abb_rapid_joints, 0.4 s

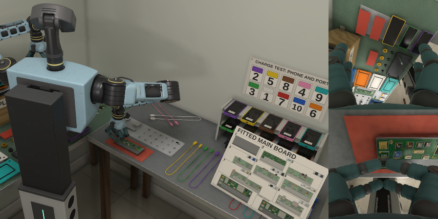R joints 76 46 -117 118 -113 62 10, 317 -146 877, -8 4 -100, -35 -94 0, 5, tips 19 -10 109, 19 11 109, -19 7 108, -19 -8 108. L joints 116 73 -102 113 102 -98 130, 418 320 1177, 0 0 -100, 0 -100 0, 112, tips 19 66 131, 19 -66 131, -19 -66 131, -19 66 131. Torso joints 821. Base. Camera -1015 -670 1982, 83 18 -53, 25 -96 7
T_ROB_R: MoveAbsJ [75.5,45.6,-116.7,118.0,-113.5,62.4,9.6], vmax, fine, tool0;
T_ROB_R: g_MoveTo 5.1;
T_ROB_R: Set_thumb [18.5,-10.1,108.9];
T_ROB_R: Set_index [18.6,11.2,109.0];
T_ROB_R: Set_middle [-18.6,6.9,108.4];
T_ROB_R: Set_ring [-18.6,-8.0,108.2];
T_ROB_L: MoveAbsJ [115.6,73.3,-102.4,113.1,101.5,-98.3,129.9], vmax, fine, tool0;
T_ROB_L: g_MoveTo 111.7;
T_ROB_L: Set_thumb [18.6,66.1,131.0];
T_ROB_L: Set_index [18.6,-66.1,131.0];
T_ROB_L: Set_middle [-18.6,-66.1,131.0];
T_ROB_L: Set_ring [-18.6,66.1,131.0];
Set_torso [820.9];
Set_base [0.0,0.0,0.0];

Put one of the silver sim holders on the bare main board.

T_ROB_R: MoveAbsJ [73.6,44.5,-117.2,115.6,-114.9,60.9,9.5], vmax, fine, tool0;
T_ROB_R: g_MoveTo 3.2;
T_ROB_R: Set_thumb [18.5,-9.3,108.5];
T_ROB_R: Set_index [18.6,9.9,108.3];
T_ROB_R: Set_middle [-18.6,6.7,108.1];
T_ROB_R: Set_ring [-18.6,-7.8,107.8];
Set_base [0.0,0.1,0.0];
